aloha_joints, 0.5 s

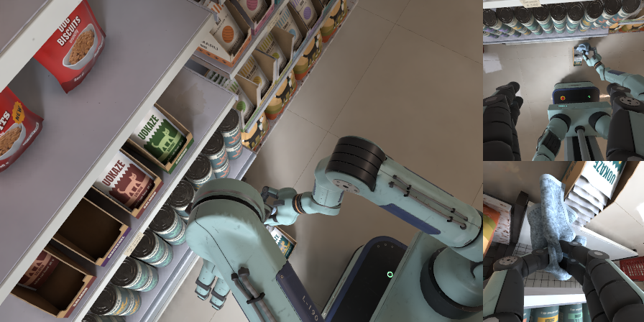R joints -18 65 -24 123 -7 -58 -74, 618 -88 248, 62 35 -70, -49 87 0, 0, tips 0 -25 174, 15 -4 175, -15 -5 175. L joints -38 24 -10 58 -66 137 63, 522 106 866, 0 0 -100, 0 -100 0, 152, tips 0 92 177, 15 -91 178, -15 -91 178. Torso joints 27. Camera 427 171 1660, 22 -25 -94, -84 -54 -5
[-0.658, 0.422, -0.174, 1.013, -1.150, 2.388, 1.107, 1.00, 0.000, 0.092, 0.177, 0.015, -0.091, 0.178, -0.015, -0.091, 0.178, -0.319, 1.136, -0.425, 2.147, -0.130, -1.011, -1.286, 0.00, 0.000, -0.025, 0.174, 0.015, -0.004, 0.175, -0.015, -0.005, 0.175, 0.027]

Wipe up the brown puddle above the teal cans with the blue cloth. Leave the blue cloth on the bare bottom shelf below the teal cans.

[-0.657, 0.422, -0.174, 1.012, -1.151, 2.390, 1.105, 1.00, 0.000, 0.092, 0.177, 0.015, -0.091, 0.178, -0.015, -0.091, 0.178, -0.226, 1.351, -0.370, 1.754, -0.109, -1.020, -1.243, 0.00, 0.000, -0.012, 0.169, 0.015, -0.013, 0.170, -0.015, -0.013, 0.170, 0.027]
